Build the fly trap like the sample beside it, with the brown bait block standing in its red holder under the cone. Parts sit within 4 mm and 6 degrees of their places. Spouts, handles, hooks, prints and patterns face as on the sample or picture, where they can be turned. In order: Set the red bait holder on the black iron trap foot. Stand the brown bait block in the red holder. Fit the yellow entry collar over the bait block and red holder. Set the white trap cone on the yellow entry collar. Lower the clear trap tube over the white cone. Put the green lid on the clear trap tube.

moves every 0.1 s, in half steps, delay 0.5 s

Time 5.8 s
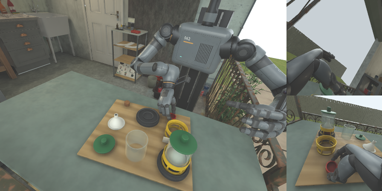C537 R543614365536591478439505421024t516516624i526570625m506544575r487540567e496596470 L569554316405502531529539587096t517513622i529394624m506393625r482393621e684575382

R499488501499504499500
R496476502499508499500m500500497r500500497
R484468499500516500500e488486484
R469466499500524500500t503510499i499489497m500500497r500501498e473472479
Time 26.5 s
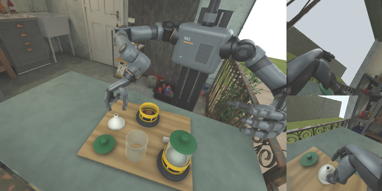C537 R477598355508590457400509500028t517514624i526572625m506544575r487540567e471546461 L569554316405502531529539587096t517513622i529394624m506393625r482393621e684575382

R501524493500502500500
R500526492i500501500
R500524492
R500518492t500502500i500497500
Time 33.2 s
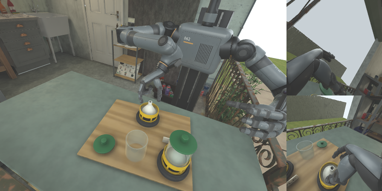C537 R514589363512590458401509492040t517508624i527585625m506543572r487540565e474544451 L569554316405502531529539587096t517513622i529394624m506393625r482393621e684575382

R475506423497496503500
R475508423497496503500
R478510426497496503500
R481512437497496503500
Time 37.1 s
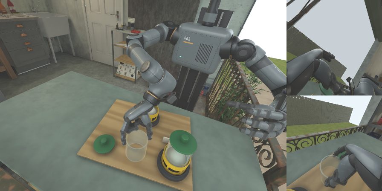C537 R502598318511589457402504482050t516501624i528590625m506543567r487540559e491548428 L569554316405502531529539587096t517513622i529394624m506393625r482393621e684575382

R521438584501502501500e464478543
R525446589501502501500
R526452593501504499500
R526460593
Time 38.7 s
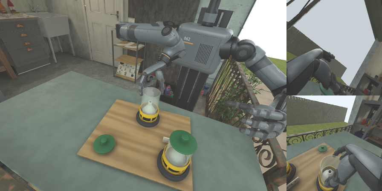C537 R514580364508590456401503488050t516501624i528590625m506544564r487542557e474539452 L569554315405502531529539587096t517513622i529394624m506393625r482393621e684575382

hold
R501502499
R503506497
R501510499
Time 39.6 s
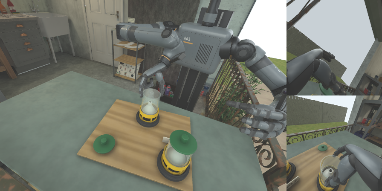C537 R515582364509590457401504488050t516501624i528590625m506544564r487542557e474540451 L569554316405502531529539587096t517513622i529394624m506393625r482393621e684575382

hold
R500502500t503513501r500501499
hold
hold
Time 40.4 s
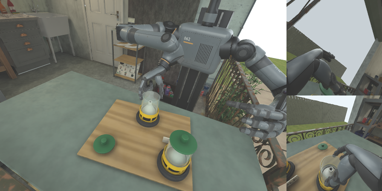C537 R514585364508590457401504488050t516501624i528590625m506544564r486542557e474541451 L569554316405502531529539587096t517513622i529394624m506393625r482393621e684575382

Rt500498500i500502500
R500500500t500498500i500502500
R500496500t501495500i501506500m500500502r500499502e499506501
R500492500t501492499i501509500m500500506r500498506
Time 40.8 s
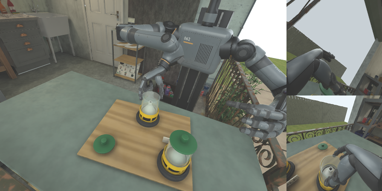C537 R515585364509590457401504488051t517500624i528591625m506544564r486543556e474541451 L569554316405502531529539587096t517513622i529394624m506393625r482393621e684575382

R499484501r500498507
R496472499m500500506r500498506
R478468488499502499500m500500505r500499505
R455470475t500506501i500496501m500499505r500500504
R431478463t500512501i499491500
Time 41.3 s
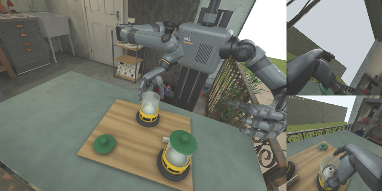C537 R514585364509590457401504488057t516496624i528595625m506544564r486543556e474542451 L569554316405502531529539587096t517513622i529394624m506393625r482393621e684575382

R417486455500500497500t500515501i499488500m500500502
R410494451t499511500i499490499
R408498450t499510500i499490500
R409504448t500511500i499488500
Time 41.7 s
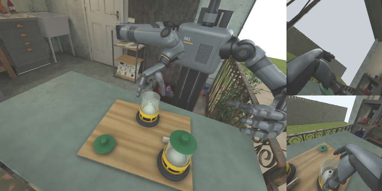C537 R513580363509589456401504489067t517490623i529602625m506544571r487540564e474540452 L569554316405502531529539587096t517513622i529394624m506393625r482393621e684575382

R414514447499502499500t500512500i499488500
R422532443500502497500t500499500i500497500
R435550441t500502500i500497500m500500499r500500499
R453568442t500497500i500498500m500499500r500499500
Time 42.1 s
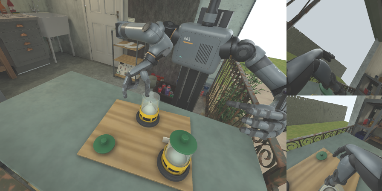C537 R496577354510589456401505489046t517505624i528590625m506544575r487540567e473538455 L569554316405502531529539587096t517513622i529394624m506393625r482393621e684575382

R470580446499502499500t500501500i499495500m500500501r500499500
R486580455t500503500m500500501r500500501
R497572465t500505500
R503552476
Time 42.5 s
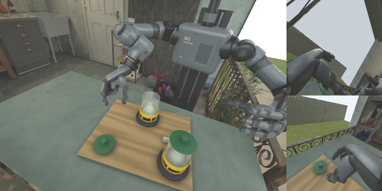C537 R477580342511589456401507490029t517515624i526578625m506544575r487540567e474540452 L569554316405502531529539587096t517513622i529394624m506393625r482393621e684575382

R504532487t500503499i500496499m500500499r500500499
R503516494499500499500i500499500
Rt500501500i500501500
R501502499
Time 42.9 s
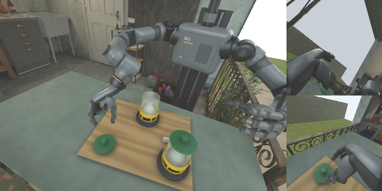C537 R470594332512589457401508490029t517513624i526575625m506543575r487540567e479547443 L569554316405502531529539587096t517513622i529394624m506393625r482393621e684575382

Ri500501500
hold
hold
R500510497
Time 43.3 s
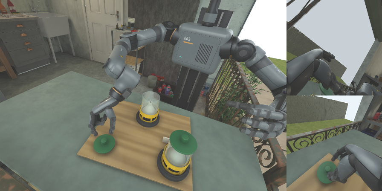C537 R470604327512589456401508490023t517519623i526572625m506544575r487540567e482550439 L569554316405502531529539587096t517513622i529394624m506393625r482393621e684575382

R500520494501500501500
R501526490
R502526489
R501522490
R501518493t500504500i500497500
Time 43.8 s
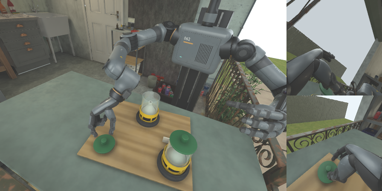C537 R470604327512589456401509490023t517519624i526574625m506544575r487540566e482550439 L569554316405502531529539587096t517513622i529394624m506393625r482393621e684575382

R500510497t500506500i500495500
R500506500r500500501
Rt500505500i500495500
Rt500505500i500495500
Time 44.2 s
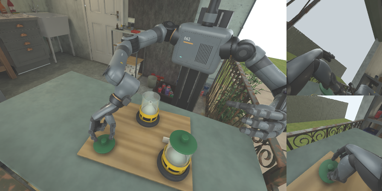C537 R470610324512589457401508490023t517519624i526574625m506544575r487540566e484552437 L569554316405502531529539587096t517513622i529394624m506393625r482393621e684575382

Rt500505500i500495500
Rt500505500i500495500
Rt500505500i500495500
Rt500505500i500495500
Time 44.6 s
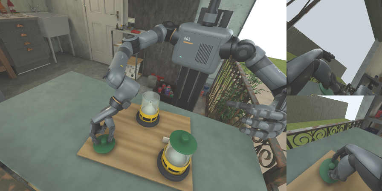C537 R470612324512589457401508490016t517524624i526570625m506544575r487540566e486553436 L569554316405502531529539587096t517513622i529394624m506393625r482393621e684575382

Rt500503499i500498499r500500499
Rt501506498i500494498m500500499r500500498
Rt501510496i499490496m500500497r500500497
Rt501510497r500500497
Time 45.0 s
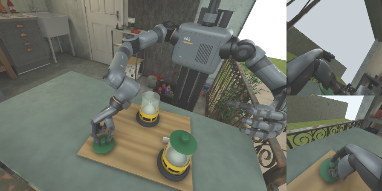C537 R470612324512589457401508490008t517530624i525564625m506544575r487540567e486553436 L569554316405502531529539587096t517513622i529394624m506393625r482393621e684575382

R500496500t501510497i499489496m500500497r500500497
R500482500t502510498i499490497m500500497r500500497
R501462501m500500497r500500497
R506436505500498500500t503510498m500500497r500500497e488482511
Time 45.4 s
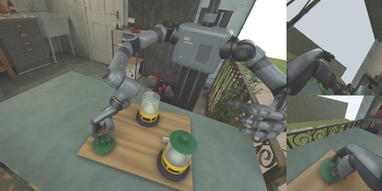C537 R470612324512589457401508490006t517531624i525563625m506544574r487540566e486553436 L569554316405502531529539587096t517513622i529394624m506393625r482393621e684575382

R511416512
R522408523m500500497r500501497
R536408535500498500500
R552420547
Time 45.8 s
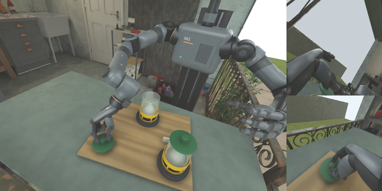C537 R470609324512589457401508490005t515532623i525562625m506544570r487540562e485553436 L569554316405502531529539587096t517513622i529394624m506393625r482393621e684575382

R561434558t503510497m500500497r500501499
R571446564501498499500
R573456568
R576462571501498499500t504510497i499489496m500501499r500501499
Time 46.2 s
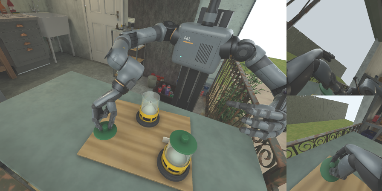C537 R474592327512589456401508489005t515532624i525562625m506544567r487541559e482547439 L569554316405502531529539587096t517513622i529394624m506393625r482393621e684575382

R576466571
R579468571e492490515
R577474570501498499500
R570494563
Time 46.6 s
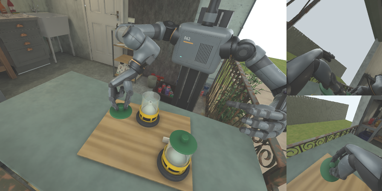C537 R488578340513589456401508488004t516532623i525562625m506544564r487542557e476540447 L569554316405502531529539587096t517513622i529394624m506393625r482393621e684575382

R558512552
R536524532503498500500
R515524513
R503518503
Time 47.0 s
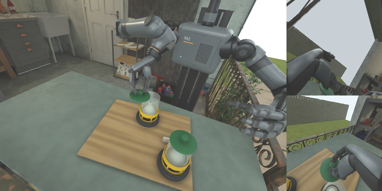C537 R502571353513589456401508487005t516532623i525562625m506545563r486543557e474537452 L569554316405502531529539587096t517513622i529394624m506393625r482393621e684575382

R500510500
hold
hold
hold
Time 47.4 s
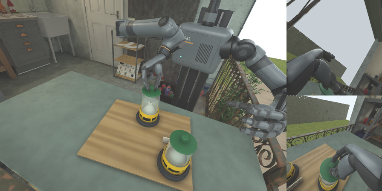C537 R514573364513589457401508486005t517531623i525562624m506545563r486543557e473537453 L569554316405502531529539587096t517513622i529394624m506393625r482393621e684575382

R501502499
R503504497500500497500
R503508497
R500510497
R500510500
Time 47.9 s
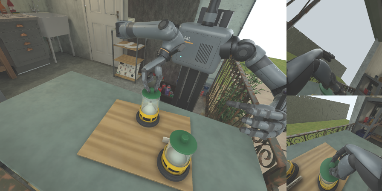C537 R514575364514590458401509486005t517531623i525562624m506545563r486543557e473538453 L569554316405502531529539587096t517513622i529394624m506393625r482393621e684575382

R500510500
R500508500
hold
hold
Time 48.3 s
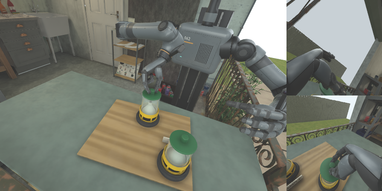C537 R515576364515589458401510486005t517531623i525562624m506545563r486543557e473539453 L569554316405502531529539587096t517513622i529394624m506393625r482393621e684575382

hold
R500500500t502505499i500495499
R500502500t500501500i500499500
Rt500499500i500501500
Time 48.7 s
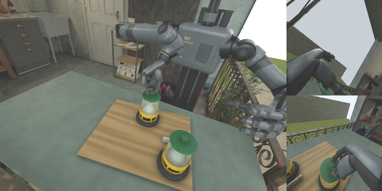C537 R515578364515589458401510486005t517531623i525562624m506545563r486543557e473540453 L569554316405502531529539587096t517513622i529394624m506393625r482393621e684575382

Rt500498500i500501500
Rt500498500i500502500
Rt500497500i500503500
R500498500t500491500i501509500m500499504r500499504
R500492500t500486500i501514500m500500506r500498506
R500482500t501483500i502517500m500501507r500497507
R500472503t501482500i502518500m500500506r500499505
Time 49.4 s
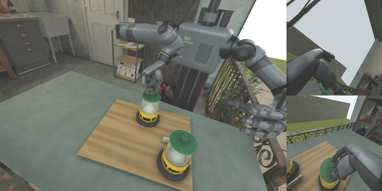C537 R515579363515589458401510486008t516530624i525563625m506545563r486543557e473540453 L569554316405502531529539587096t517513622i529394624m506393625r482393621e684575382

R495456509t500483500i501516500m500500505r500500504
R485444519m500499504
R471442541r500500502
R459448560
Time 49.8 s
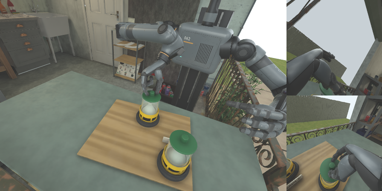C537 R515578363515589458401510486020t516522624i526572625m506544566r487541560e473539453 L569554316405502531529539587096t517513622i529394624m506393625r482393621e684575382

R455460565m500500501
R461470559
R472482540
R484490521
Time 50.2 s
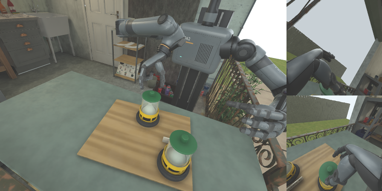C537 R513569365515589457401510486050t517502624i528592625m506544573r487540565e472535455 L569554315405502531529539587096t517513622i529394624m506393625r482393621e684575382

R492494509
R496496504
hold
R499500501
